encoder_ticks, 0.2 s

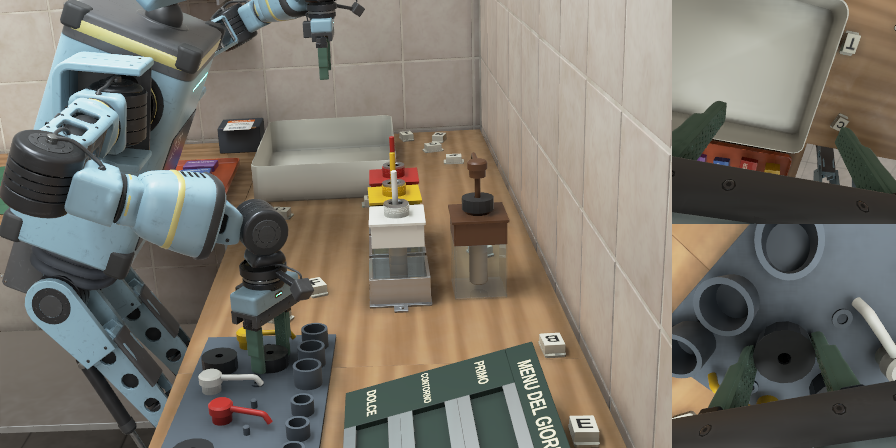R joints 106 98 -106 118 -101 69 -127, 313 -507 23, 0 -1 -100, -51 -86 1, 54. L joints 123 78 -72 117 104 -112 41, 383 404 291, 0 0 -100, -2 -100 0, 110. Torso joints 423. Base. Camera 481 -1792 684, -4 94 -33, 100 2 -6
3260,3163,844,3394,897,2828,603,54,3446,2935,1226,3378,3232,775,2515,110,423,0,0,2048

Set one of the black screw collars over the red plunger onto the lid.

3259,3163,844,3394,897,2828,603,44,3446,2935,1226,3378,3232,775,2515,110,423,0,0,2048
